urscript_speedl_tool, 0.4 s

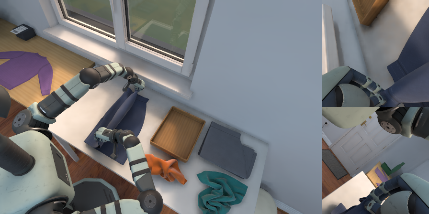R -247 854 421, -36 92 15, -85 -39 36, 0, tips 16 41 101, 19 50 106, 7 46 105, -10 42 102. L -94 927 833, -27 91 33, -96 -26 -5, 0, tips 15 -39 103, 19 -50 107, 2 -43 105, -10 -39 102. Base. Camera 1028, 5 80 60, 100 -7 0

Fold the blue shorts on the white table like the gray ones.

speedl(in_tool([0.006, -0.084, 0.043, -0.17, -0.10, 0.02]), a=5) # right
rq_move(255) # right
set_thumb([0.000, 0.000, 0.000]) # right
set_index([0.000, 0.000, 0.000]) # right
set_middle([0.000, 0.000, 0.000]) # right
set_ring([0.000, 0.000, 0.000]) # right
speedl(in_tool([0.018, -0.039, 0.023, -0.23, -0.26, -0.01]), a=5) # left
rq_move(255) # left
set_thumb([0.000, 0.000, 0.000]) # left
set_index([0.000, 0.000, 0.000]) # left
set_middle([0.000, 0.000, 0.000]) # left
set_ring([0.000, 0.000, 0.000]) # left
set_base([0.000, 0.000, 0.000])
